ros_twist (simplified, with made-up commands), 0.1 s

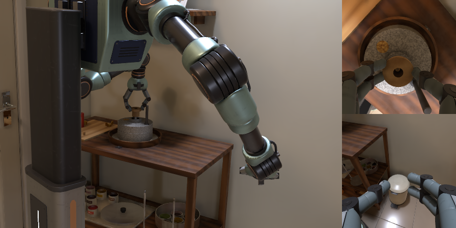R 356 -411 988, 72 51 -47, 61 -79 7, 27, tips 0 -22 145, 12 21 147, -12 21 146. L 485 354 1014, 9 16 -98, 87 -49 0, 39, tips 0 28 145, 12 -27 147, -12 -29 147. Base. Camera -702 -1104 1490, 67 70 -26, 73 -68 5

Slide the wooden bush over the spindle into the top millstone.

right_twist: {linear: {x: 0.000, y: 0.000, z: 0.000}, angular: {x: 0.00, y: 0.00, z: 0.00}}
right_gripper: {position: 0.027}
right_thumb: {thumb_x: 0.000, thumb_y: 0.000, thumb_z: 0.000}
right_index: {index_x: 0.000, index_y: 0.000, index_z: 0.000}
right_middle: {middle_x: 0.000, middle_y: 0.000, middle_z: 0.000}
left_twist: {linear: {x: 0.004, y: 0.002, z: -0.024}, angular: {x: 0.00, y: 0.00, z: 0.00}}
left_gripper: {position: 0.024}
left_thumb: {thumb_x: 0.000, thumb_y: 0.000, thumb_z: 0.000}
left_index: {index_x: 0.000, index_y: 0.000, index_z: 0.000}
left_middle: {middle_x: 0.000, middle_y: 0.000, middle_z: 0.000}
cmd_vel: {linear: {x: 0.000, y: 0.000}, angular: {z: 0.00}}
